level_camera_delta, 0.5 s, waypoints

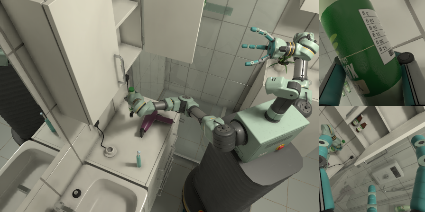R 413 626 806, -99 7 15, 11 -41 91, 142, tips 0 -82 147, 71 41 147, -71 41 147. L -132 1079 890, -29 51 81, -94 0 -34, 1, tips 0 9 141, 0 -7 139, 8 4 131. Camera 2144, 3 80 60, 100 -3 0

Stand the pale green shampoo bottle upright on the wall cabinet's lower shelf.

R500500499500500500500 L551365505498466499512t501479485i489528479m483491515
